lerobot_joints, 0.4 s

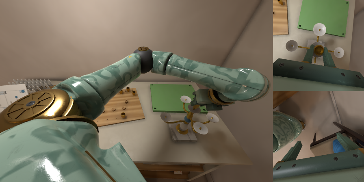R joints -2 8 25 114 139 139 72, 304 -399 771, 0 0 -100, 58 -82 0, 110. L joints 98 20 -89 99 118 -137 -8, 518 118 1054, 34 36 -87, 71 -70 -1, 28. Torso joints 344. Base. Head 50 41. Camera 118 64 1389, 48 58 -66, 77 -64 0
{"right_j1.pos": -2.4, "right_j2.pos": 8.2, "right_j3.pos": 24.6, "right_j4.pos": 113.5, "right_j5.pos": 138.9, "right_j6.pos": 138.6, "right_j7.pos": 72.0, "right_grip.pos": 100, "left_j1.pos": 97.7, "left_j2.pos": 20.1, "left_j3.pos": -89.2, "left_j4.pos": 99.2, "left_j5.pos": 118.4, "left_j6.pos": -137.2, "left_j7.pos": -7.7, "left_grip.pos": 25, "t1.pos": 344.5, "forward.pos": 0.0, "left.pos": 0.0, "turn_left.pos": 0.0, "pan.pos": 50.1, "tilt.pos": 41.1}

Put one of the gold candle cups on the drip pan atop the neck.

{"right_j1.pos": -2.4, "right_j2.pos": 8.2, "right_j3.pos": 24.6, "right_j4.pos": 113.5, "right_j5.pos": 138.9, "right_j6.pos": 138.6, "right_j7.pos": 72.0, "right_grip.pos": 100, "left_j1.pos": 96.7, "left_j2.pos": 20.0, "left_j3.pos": -89.3, "left_j4.pos": 99.2, "left_j5.pos": 117.1, "left_j6.pos": -136.8, "left_j7.pos": -7.8, "left_grip.pos": 16, "t1.pos": 344.5, "forward.pos": 0.1, "left.pos": 0.0, "turn_left.pos": 0.0, "pan.pos": 50.1, "tilt.pos": 41.1}
